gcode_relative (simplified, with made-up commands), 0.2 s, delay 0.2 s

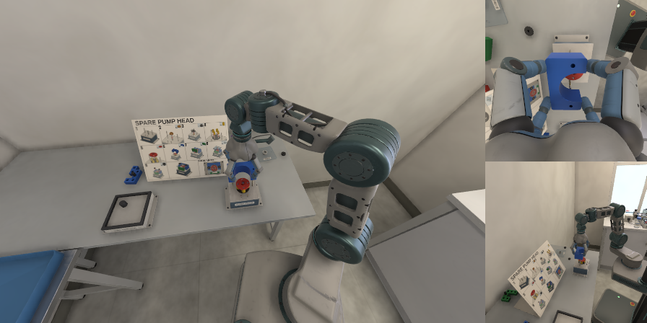R 404 260 1047, 0 0 -100, -90 43 0, 89, tips 0 -54 157, 55 0 157, 0 55 157, -54 0 157. Base. Head 12 49. Camera 17 179 1539, 65 13 -75, 20 -98 0

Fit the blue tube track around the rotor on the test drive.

G91 G1 X0.0 Y0.0 Z0.0 A0.0 B0.0 C0.0 S74.3
